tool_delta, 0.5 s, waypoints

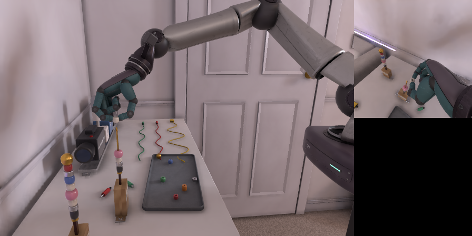R -144 171 541, 10 91 -41, -97 0 -24, 3, tips 17 34 106, 18 58 108, 6 45 63, -10 43 56, -22 42 51. Base. Camera 401, 0 28 96, 100 0 0

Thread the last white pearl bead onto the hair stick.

R510500512500500500498t501504498i501494496m500500501r500500500l500500500 B500500500
